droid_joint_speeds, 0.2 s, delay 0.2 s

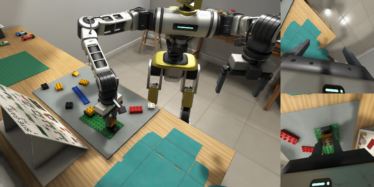R joints 97 46 -113 82 -83 73 -29, 511 -284 66, 0 0 -100, 89 -46 0, 30. L joints 114 30 -99 78 -70 98 -132, 499 157 286, 0 0 -100, 0 100 0, 110. Torso joints 386. Base. Camera 991 -116 661, -75 -7 -66, -13 99 3

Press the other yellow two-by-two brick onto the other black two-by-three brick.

[-0.03, -0.01, 0.00, -0.02, -0.01, -0.03, 0.00, 1.00, 0.00, 0.00, 0.00, -0.01, 0.00, 0.00, 0.00, 0.00, 0.000, 0.000, 0.000, 0.00]
